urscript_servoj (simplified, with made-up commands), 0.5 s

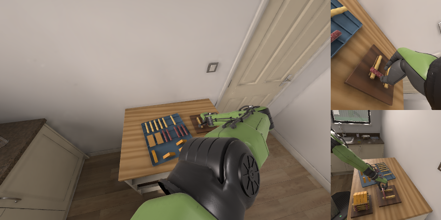R joints -47 67 71 -23 91, 190 -704 67, -15 -25 -96, 72 -70 7, 11, tips 15 28 124, 15 65 126, 6 43 74, -10 40 66. Torso joints 923. Base. Head -52 46. Camera 99 -65 799, 43 -55 -72, -79 -61 0
servoj([-0.8165, 1.1633, 1.2370, -0.4051, 1.5831])
rq_move(226)
set_thumb([0.015, 0.028, 0.124])
set_index([0.015, 0.065, 0.126])
set_middle([0.006, 0.043, 0.074])
set_ring([-0.010, 0.040, 0.066])
set_torso([0.923])
set_base([0.000, 0.000, 0.0000])
set_head([-0.9090, 0.8054])

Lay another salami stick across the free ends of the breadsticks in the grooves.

servoj([-0.6477, 1.0472, 1.4878, -0.9258, 1.6382])
set_thumb([0.015, 0.029, 0.124])
set_base([0.000, 0.000, -0.0001])
